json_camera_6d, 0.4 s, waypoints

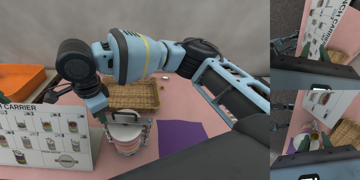R -122 85 369, -1 70 71, -61 -57 55, 42. L -375 45 290, 0 70 72, -7 -71 70, 32. Base. Head -18 46. Camera 1370, 0 -70 -72
{"right": {"position": [-0.122, 0.085, 0.369], "rotation": [-0.790, 0.433, -0.434, -0.614, -0.567, 0.550], "gripper": 0.042}, "left": {"position": [-0.375, 0.045, 0.290], "rotation": [-0.998, 0.050, -0.046, -0.068, -0.714, 0.697], "gripper": 0.032}, "base": [0.000, 0.000, 0.000], "head": [-0.316, 0.800]}

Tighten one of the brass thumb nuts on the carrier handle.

{"right": {"position": [-0.122, 0.085, 0.369], "rotation": [-0.789, 0.431, -0.438, -0.614, -0.569, 0.547], "gripper": 0.036}, "left": {"position": [-0.375, 0.045, 0.290], "rotation": [-0.998, 0.050, -0.046, -0.068, -0.714, 0.697], "gripper": 0.032}, "base": [0.000, 0.000, 0.000], "head": [-0.316, 0.800]}
